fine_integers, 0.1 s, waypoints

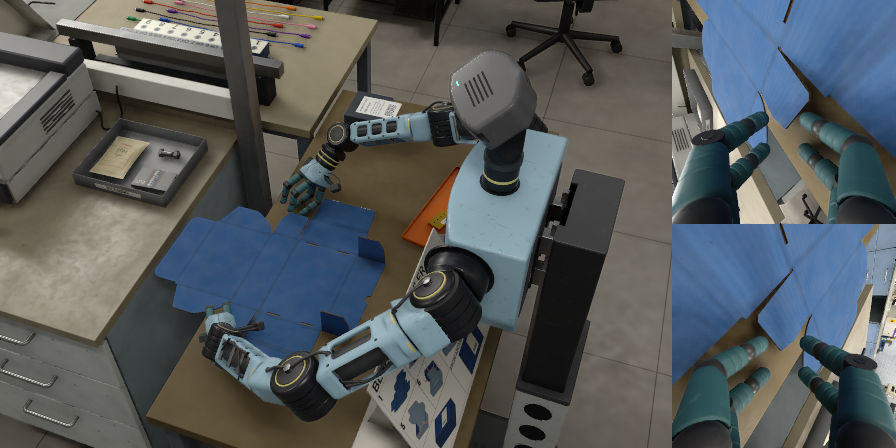R 613 -267 29, 40 61 -68, 38 57 73, 30, tips 18 -23 131, 19 23 131, -19 23 131, -19 -23 131. L 603 144 32, 43 -59 -68, -40 55 -73, 29, tips 19 23 131, 19 -23 131, -19 -23 131, -19 23 131. Base. Camera -106 1017 1491, 29 -62 -72, -92 -39 -4
61277,-26684,2873,7789,25729,11199,2985,1837,-2285,13092,1857,2320,13128,-1857,2306,13095,-1857,-2273,13091,60309,14407,3181,-8316,25449,-11042,2925,1859,2286,13105,1857,-2259,13120,-1857,-2257,13099,-1857,2292,13121,0,0,0

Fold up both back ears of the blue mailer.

61228,-26053,3073,7790,25725,11192,2899,1833,-2305,13097,1857,2355,13115,-1857,2349,13123,-1857,-2396,13137,60173,13699,3581,-8294,25451,-11037,2929,1855,2292,13101,1857,-2286,13127,-1857,-2338,13156,-1857,2477,13116,-5,-17,1
